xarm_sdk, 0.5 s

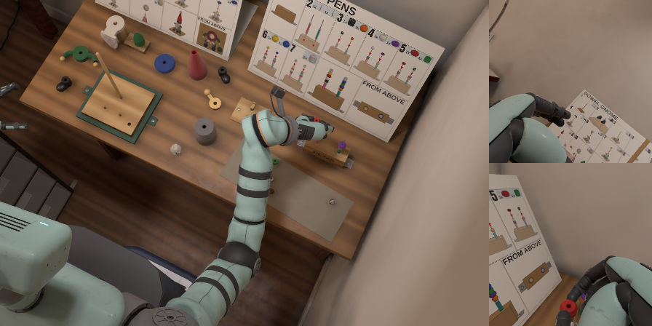R 638 -289 156, 62 4 -79, 7 -100 0, 5, tips 15 26 90, 15 50 91, 6 37 55. L 350 330 210, 72 -69 -1, -69 -72 -9, 81, tips 13 10 103, 18 -89 104, 3 -89 105. Base. Camera 141 -353 1368, 26 13 -96, 44 -90 -1
right.set_servo_cartesian([638.0, -289.0, 155.9, -179.9, -38.3, 3.7])
right.set_gripper_position(57)
right.move_thumb(15.0, 25.5, 90.3)
right.move_index(15.1, 50.2, 91.4)
right.move_middle(5.7, 36.9, 55.1)
left.set_servo_cartesian([349.8, 329.6, 209.5, -96.8, -85.0, -127.0])
left.set_gripper_position(850)
left.move_thumb(12.7, 10.3, 103.3)
left.move_index(17.8, -89.0, 104.3)
left.move_middle(3.4, -89.5, 105.3)
base.move(0.0, 0.0, 0.0)

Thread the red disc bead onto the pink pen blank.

right.set_servo_cartesian([616.4, -306.7, 145.8, -180.0, -37.8, -0.7])
right.set_gripper_position(0)
right.move_thumb(15.2, 27.6, 89.1)
right.move_index(15.4, 48.2, 90.5)
right.move_middle(5.7, 36.7, 55.3)
left.set_servo_cartesian([349.9, 329.2, 209.7, -97.2, -85.0, -126.6])
base.move(0.0, 0.1, 0.0)
